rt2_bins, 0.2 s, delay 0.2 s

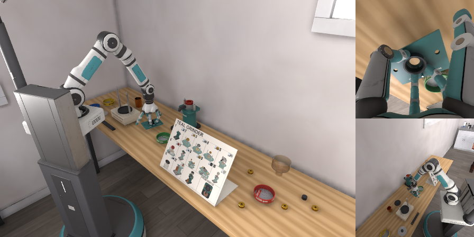R 488 -222 81, 0 0 -100, -50 -86 0, 42, tips 0 -29 146, 98 -32 140, 17 23 146, -17 23 146, -99 -32 140. Base. Camera -813 -1011 983, 79 35 -51, 39 -92 -4

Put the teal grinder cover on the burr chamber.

0 135 113 151 128 128 98 212 128 128 128 127 128 128 128 128 128 128 128 128 131 130 130 128 128 128
